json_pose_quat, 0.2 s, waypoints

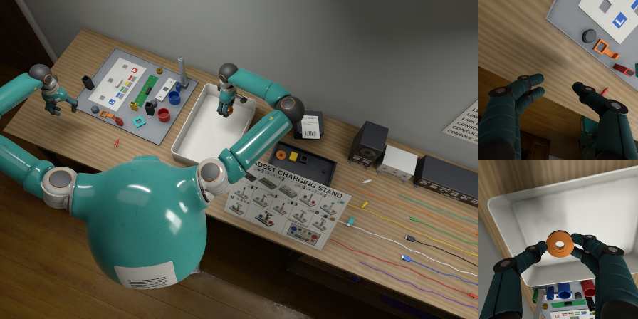R 454 -316 153, -1 -2 -100, -83 56 0, 34, tips 0 -25 145, 12 26 147, -12 25 146. L 486 348 151, 0 0 -100, 2 -100 0, 44, tips 0 31 145, 12 -30 146, -12 -29 146. Base. Camera -387 -211 1492, 41 -9 -91, -9 -99 6
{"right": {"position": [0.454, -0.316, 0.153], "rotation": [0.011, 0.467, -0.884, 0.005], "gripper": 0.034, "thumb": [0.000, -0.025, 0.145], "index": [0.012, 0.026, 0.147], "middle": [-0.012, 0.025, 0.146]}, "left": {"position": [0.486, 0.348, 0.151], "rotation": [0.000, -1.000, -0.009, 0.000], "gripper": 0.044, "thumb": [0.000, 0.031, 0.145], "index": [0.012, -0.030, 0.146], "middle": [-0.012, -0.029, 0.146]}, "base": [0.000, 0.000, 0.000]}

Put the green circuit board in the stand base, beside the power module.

{"right": {"position": [0.453, -0.316, 0.154], "gripper": 0.019, "thumb": [0.000, -0.017, 0.143], "index": [0.012, 0.020, 0.145], "middle": [-0.012, 0.019, 0.145]}, "left": {"position": [0.485, 0.349, 0.151], "rotation": [0.001, -1.000, -0.010, -0.001]}, "base": [-0.020, -0.038, -0.334]}
